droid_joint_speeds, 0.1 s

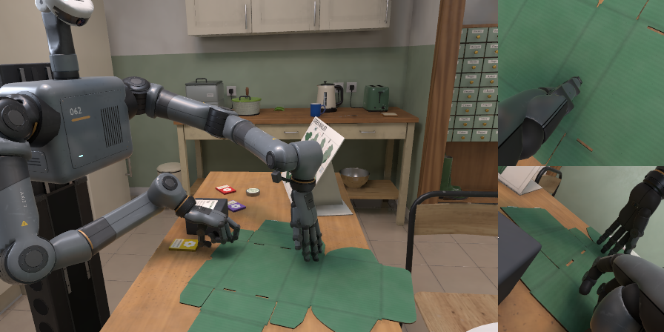R joints 17 22 -69 112 -20 -76 68, 431 62 16, 19 4 -98, 96 21 19, 31, tips 17 14 109, 27 79 110, 6 44 75, -13 40 67. L joints 67 28 -64 63 74 -90 26, 603 105 68, -63 23 -74, -70 24 67, 27, tips 58 -103 74, 33 -140 100, 6 -154 101, -22 -144 97. Torso joints 654. Base. Camera 829 -734 522, -34 89 -30, 94 35 -3

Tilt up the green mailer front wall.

[0.00, -0.01, -0.01, -0.05, -0.01, 0.03, 0.02, 0.67, 0.000, 0.000, 0.000, 0.000, 0.000, 0.000, 0.000, 0.000, 0.000, 0.000, 0.000, 0.000, 0.01, -0.02, 0.00, -0.04, 0.00, 0.00, -0.01, 0.72, 0.000, 0.000, 0.000, 0.000, 0.000, 0.000, 0.000, 0.000, 0.000, 0.000, 0.000, 0.000, 0.000, 0.000, 0.000, 0.00]
